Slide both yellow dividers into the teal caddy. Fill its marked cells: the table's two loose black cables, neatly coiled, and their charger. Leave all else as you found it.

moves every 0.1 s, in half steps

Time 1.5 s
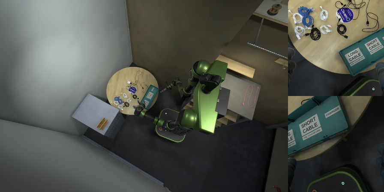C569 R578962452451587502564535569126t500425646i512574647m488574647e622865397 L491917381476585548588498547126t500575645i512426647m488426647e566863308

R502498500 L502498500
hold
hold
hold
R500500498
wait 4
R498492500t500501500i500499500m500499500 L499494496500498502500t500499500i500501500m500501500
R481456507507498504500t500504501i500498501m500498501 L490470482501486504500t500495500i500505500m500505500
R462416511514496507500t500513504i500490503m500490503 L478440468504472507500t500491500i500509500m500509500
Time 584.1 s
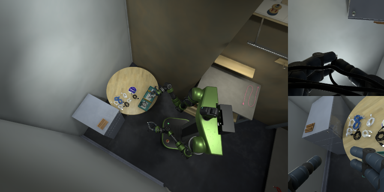C569 R524889400419557488525552581046t500468646i512531646m488531647e620920373 L522940326419488558442497418000t500507644i512491646m488491647e623918243

L505516554463510525500
L505514554463508525500
L507514556463508525500
L507514556463508525500
L505514554463508525500
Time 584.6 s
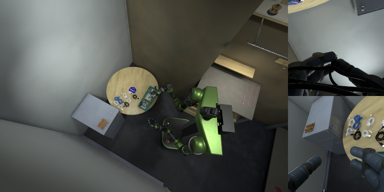C569 R524889400419557488525552581046t500468646i512531646m488531647e620920373 L523944339426491566441462429000t500507644i512491646m488491647e618920250

L505514554461508526500
L505514554461508526500
L506514552465510525500
L504510536476508518500
hold
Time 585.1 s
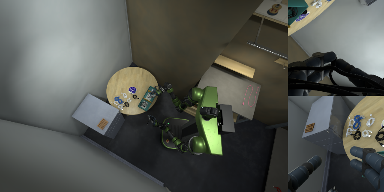C569 R524889400419557488525552581046t500468646i512531646m488531647e620920373 L524947350430496572447436444000t500507644i512491646m488491647e613920256

hold
L502498500498500500500
hold
hold
hold
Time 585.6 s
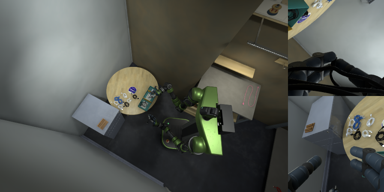C569 R524889400419557488525552581046t500468646i512531646m488531647e620920373 L524948351431497573448433447000t500507644i512491646m488491647e613920257

hold
B501499498
B506497489
B515493475
B524487459
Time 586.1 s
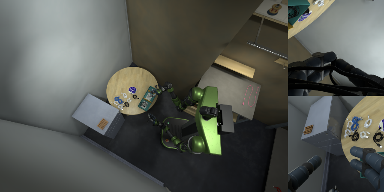C569 R525888404418557491527552581046t500468646i512531646m488531647e620920375 L524947356434496575446433449000t500507644i512491646m488491647e609920259

B531482446
B537479435
B541477428
B543475423
B543475423
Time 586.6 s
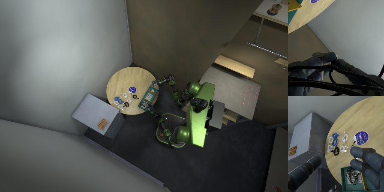C569 R532889442419557509545552572046t500468646i512531646m488531647e618920391 L520948395453497588436433463000t500507644i512491646m488491647e581920281

B542476425
B538478432
B533481441
B526485454
B519490468
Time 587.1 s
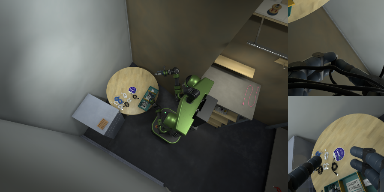C569 R547889475422557526560552561046t500468646i512531646m488531647e620920407 L525948431472497596429433477000t500507644i512491646m488491647e559920308

B509495484
hold
hold
hold
hold
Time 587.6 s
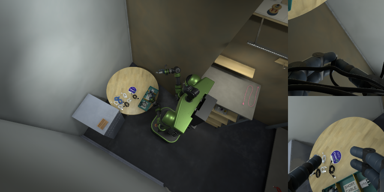C569 R551888480424557530562552558046t500468646i512531646m488531647e621920409 L527947437476497597428433480000t500507644i512491646m488491647e557920311

hold
hold
hold
hold
hold
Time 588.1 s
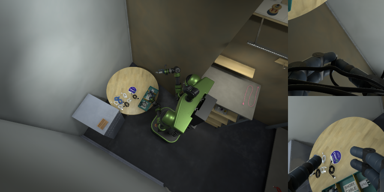C569 R551889480424557530562552558046t500468646i512531646m488531647e621920409 L527948438476497597428433480000t500507644i512491646m488491647e557920311

hold
L503516503485502506500
L506532507469502509500
L507546511458504512500
L507550511456504513500
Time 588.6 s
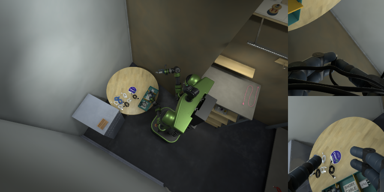C569 R551889480424557530562552558046t500468646i512531646m488531647e621920409 L528952439477509597431428490000t500507644i512491646m488491647e557920310

L507548511454504513500
L507546511454504513500
L506542509453506511500
L506542507452508507500
L503542503451508503500t500484491i500514493m500516492
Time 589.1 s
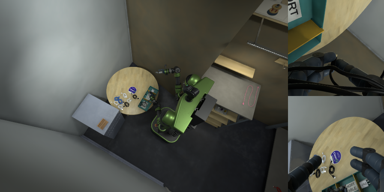C569 R551889480424557530562552558046t500468646i512531646m488531647e621920409 L529963441479539590438424518000t500507644i512491646m488491647e557920309

L500540502451508501500t500482489i500516492m500518491
L500538500453508501500t500479488i500517491m500519490
L500534500453508501500t500479487i500518491m500520489
L500532500454506498500t500479488
L498530500453502495500t500481490i500516493m500518491
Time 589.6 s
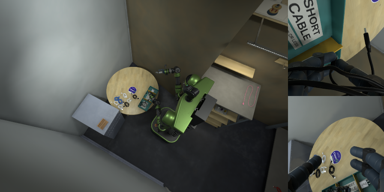C569 R551889480424557530562552558046t500468646i512531646m488531647e621920409 L529971441482565574439433543000t500506644i512492646m488492647e557920311

L498530499454498488500t500479488i500518492m500520490
L499528496453494484500i500518491
L499526496455494484500
L501526496453492484500
L499526496455490484500
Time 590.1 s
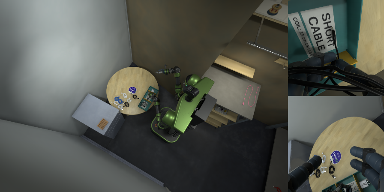C569 R551889480424557530562552558046t500468646i512531646m488531647e621920409 L528978441487586550433456560000t500506644i512492646m488492647e556920320

L499522496455486482500
L499520494457482483500
L499516496457480483500
L499516496457480485500
L498514499460480487500
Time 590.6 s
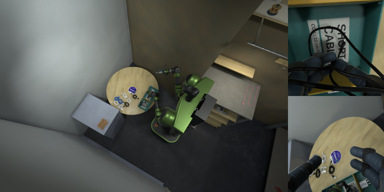C569 R551889480424557530562552558046t500468646i512531646m488531647e621920409 L528984439496599516422487561000t500506644i512492646m488492647e555918335

L497510497471486490500
hold
Lt500481489i500516492m500518491
Lt500485493i500512495m500515494
Lm500515493
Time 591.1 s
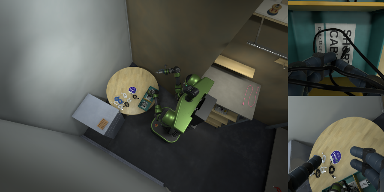C569 R551889480424557530562552558046t500468646i512531646m488531647e621920409 L528985439499600503418498557000t500506644i512492646m488491647e553916342

hold
Li500513494
hold
L500500500
hold
